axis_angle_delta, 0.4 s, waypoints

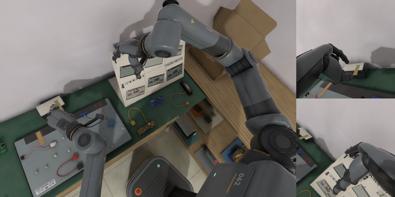R 603 -146 274, 0 0 -100, 100 0 0, 96, tips 17 -13 122, 29 106 124, 6 107 125, -18 107 121. L 700 130 90, 60 -9 -79, -76 -36 -54, 17, tips 17 -23 124, 26 -69 125, 6 -44 75, -13 -40 67. Base. Camera 367 117 733, 17 -43 -89, -72 -67 18

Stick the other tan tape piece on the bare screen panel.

right position: 0.0 0.0 0.0
left position: 0.3 -0.1 -0.6; rotation: -0.24 -0.96 0.10 0.4; gripper: 1.7; thumb: 0.0 0.0 0.0; index: 0.0 0.0 0.0; middle: 0.0 0.0 0.0; ring: 0.0 0.0 0.0
